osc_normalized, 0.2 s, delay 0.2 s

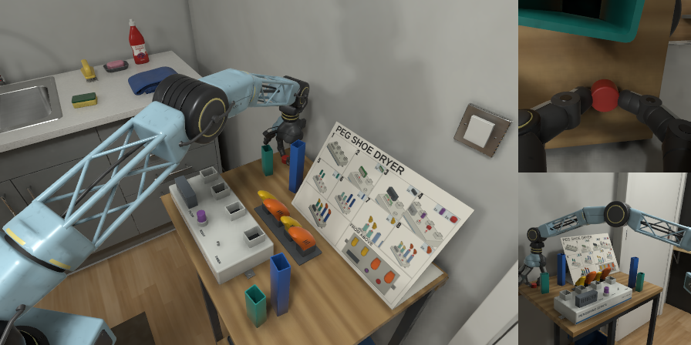R 929 -370 28, 8 6 -99, 81 58 10, 24, tips 0 -24 175, 30 109 169, 0 23 177, -30 108 169. Base. Camera -33 -448 753, 75 15 -64, 17 -99 -3

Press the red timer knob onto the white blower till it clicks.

[0.006, 0.015, 0.131, 0.002, 0.002, 0.039, 0.88, 0.000, 0.000, 0.000, 0.000, -0.012, 0.006, 0.000, 0.000, 0.000, 0.000, -0.032, 0.015, 0.000, 0.000, 0.000]
